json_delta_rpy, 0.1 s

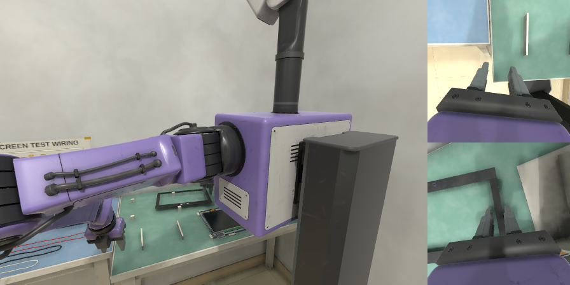R 611 -104 31, 34 -14 -93, -35 -94 2, 26. L 364 400 75, 39 -16 -91, -38 -93 0, 44. Base. Camera -275 425 538, 82 -53 -21, -54 -84 1

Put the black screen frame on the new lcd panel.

{"right": {"position": {"x": 0.2, "y": 0.4, "z": -1.0}}}
